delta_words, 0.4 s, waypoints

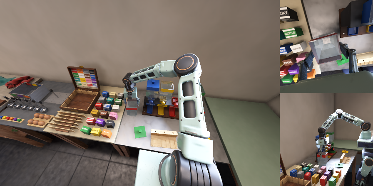R -70 670 483, 0 100 0, 100 0 -4, 93. Base. Camera 831, 0 74 68, 100 0 0

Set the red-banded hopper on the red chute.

R right 44 up 148 near 21 tipnear 4 cw 11 tipright 5 close 6
